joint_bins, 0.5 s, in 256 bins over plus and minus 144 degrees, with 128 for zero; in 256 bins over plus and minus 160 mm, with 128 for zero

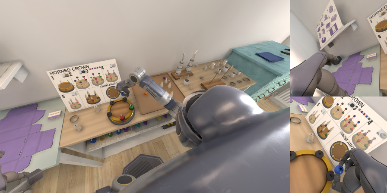R joints 47 39 -57 101 38 -82 9, 522 -179 117, -3 11 -99, 96 27 0, 10, tips 17 29 106, 18 64 108, 7 45 63, -11 43 56, -22 42 51. L joints -81 29 126 141 22 -66 -44, 400 329 202, 54 17 -83, -79 -24 -57, 96, tips 15 12 123, 21 -106 124, 4 -106 125, -13 -107 122, -28 -104 102. Torso joints 560. Base. Head -37 52. Camera 93 -46 634, 50 -37 -78, -60 -80 0

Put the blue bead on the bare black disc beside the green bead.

128 128 128 128 128 128 127 0 128 128 128 128 128 128 128 128 128 128 128 128 128 128 128 128 128 128 128 128 128 128 255 128 128 128 128 128 128 128 128 128 128 128 128 128 128 128 128 128 128 128 128 128
